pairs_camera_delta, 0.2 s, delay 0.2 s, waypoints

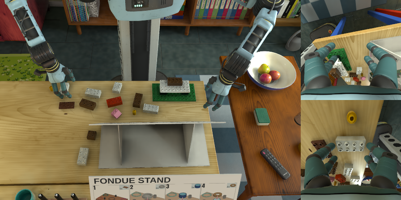R -363 -55 1199, 17 55 82, 2 -83 56, 72, tips 19 -44 131, 19 44 131, -19 44 131, -19 -44 131. L 247 -8 1127, -24 52 82, -17 81 -56, 72, tips 19 44 131, 19 -44 131, -19 -44 131, -19 43 131. Base. Camera 1001, 4 -56 -83

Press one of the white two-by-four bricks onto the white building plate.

R: position x=+0 y=+1 z=+1 rotation rx=-0.2 ry=-0.6 rz=-0.1 grip=-25 thumb thumb_x=+0 thumb_y=+8 thumb_z=-1 index index_x=+0 index_y=-11 index_z=+0 middle middle_x=+0 middle_y=-11 middle_z=+0 ring ring_x=+0 ring_y=+11 ring_z=+0 | L: position x=+0 y=+0 z=+0 rotation rx=+0.2 ry=-0.2 rz=-0.2 grip=+1 thumb thumb_x=+0 thumb_y=+0 thumb_z=+0 index index_x=+0 index_y=+0 index_z=+0 middle middle_x=+0 middle_y=+0 middle_z=+0 ring ring_x=+0 ring_y=+1 ring_z=+0 | base forward=+0 left=+0 turn_left=+0.0
